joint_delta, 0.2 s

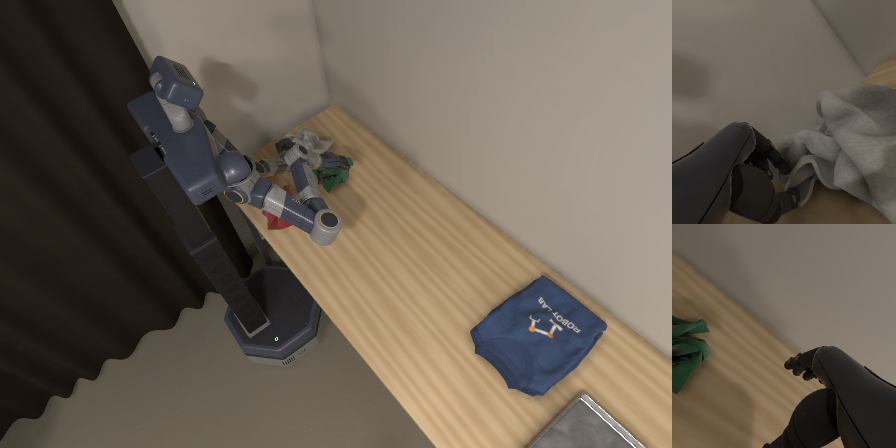R joints 55 67 -97 126 29 -82 68, 438 -147 260, 8 0 -100, 100 4 8, 96, tips 15 -12 123, 21 106 124, 4 107 125, -13 107 121, -28 104 102. L joints -60 45 121 62 13 39 -47, 475 328 27, 23 53 -82, -33 -75 -58, 8, tips 15 -30 124, 15 -63 125, 6 -43 74, -10 -40 66, -22 -39 60. Torso joints 722. Base. Camera -107 -1221 1516, 26 55 -80, 81 -58 -13

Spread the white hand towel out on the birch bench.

R500500500500500500500499t500500500i500500500m500500500r500500500l500500500 L499499500500500499501497t500496500i500503500m500500500r500500499l500500500 B500500500
